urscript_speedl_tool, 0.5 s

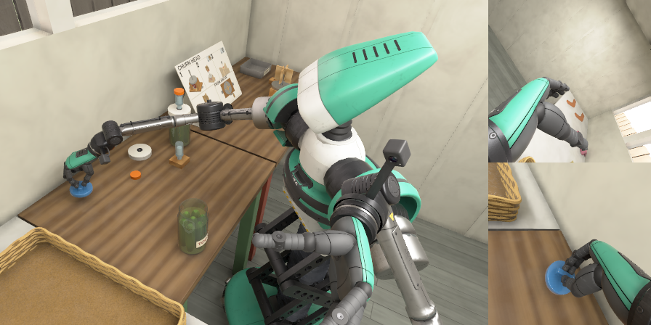R -463 810 815, -10 99 -4, -96 -11 -26, 6, tips 16 35 123, 22 56 125, 7 57 124, -10 41 57, -21 41 52. L 75 310 182, -94 -2 -35, -35 -10 93, 96, tips 15 12 123, 21 -106 124, 4 -105 125, -13 -106 122, -28 -104 102. Base. Camera 880, 7 63 77, 99 -11 0

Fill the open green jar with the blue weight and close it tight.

speedl(in_tool([0.127, -0.156, -0.122, -0.27, 0.02, 0.36]), a=5) # right
rq_move(255) # right
set_thumb([0.000, 0.000, 0.000]) # right
set_index([0.000, 0.000, 0.000]) # right
set_middle([0.000, 0.000, 0.000]) # right
set_ring([0.000, 0.002, -0.002]) # right
set_little([-0.001, 0.002, -0.002]) # right
speedl(in_tool([-0.174, 0.077, 0.139, -0.53, -0.10, 0.09]), a=5) # left
rq_move(0) # left
set_thumb([0.000, -0.002, 0.000]) # left
set_index([0.000, 0.000, 0.000]) # left
set_middle([0.000, 0.000, 0.000]) # left
set_ring([0.000, 0.000, 0.000]) # left
set_little([0.000, 0.000, 0.000]) # left
set_base([0.000, 0.000, 0.000])
